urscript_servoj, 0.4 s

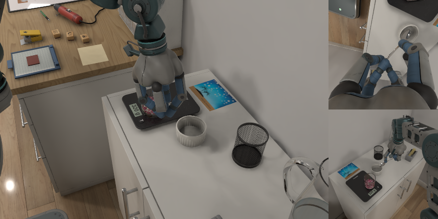R joints -40 65 21 93 13 56 -10, 570 -124 195, 9 -18 -98, 89 -43 16, 0, tips 0 -8 157, 66 0 162, 0 9 157, 9 0 141. Torso joints 589. Camera 344 -627 709, 30 67 -68, 92 -40 1
servoj([-0.7009, 1.1328, 0.3675, 1.6158, 0.2276, 0.9838, -0.1720])
rq_move(255)
set_thumb([0.000, -0.008, 0.157])
set_index([0.066, 0.000, 0.162])
set_middle([0.000, 0.009, 0.157])
set_ring([0.009, 0.000, 0.141])
set_torso([0.589])

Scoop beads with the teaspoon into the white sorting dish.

servoj([-0.8762, 0.9760, 0.4009, 1.5641, 0.6106, 1.0508, -0.1885])
rq_move(254)
set_thumb([0.000, -0.005, 0.155])
set_index([0.066, 0.000, 0.163])
set_middle([0.000, 0.003, 0.154])
set_ring([0.006, 0.000, 0.143])
set_torso([0.590])
